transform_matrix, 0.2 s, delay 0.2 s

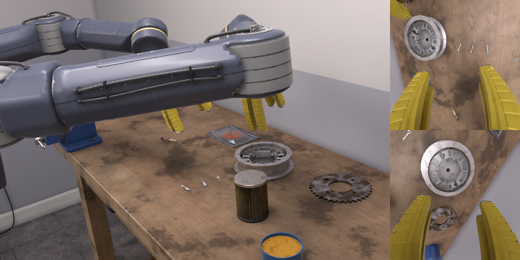R 668 -402 172, 33 -6 -94, 94 -1 34, 81. L 561 -234 180, 25 -23 -94, -91 28 -31, 80. Camera -330 -960 616, 72 58 -38, 59 -80 -10
right matrix: 0.025 0.942 0.335 0.668 0.998 -0.006 -0.057 -0.402 -0.051 0.335 -0.941 0.172; gripper: 0.081
left matrix: -0.334 -0.910 0.246 0.561 -0.932 0.279 -0.233 -0.234 0.144 -0.307 -0.941 0.180; gripper: 0.080

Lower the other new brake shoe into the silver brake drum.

done
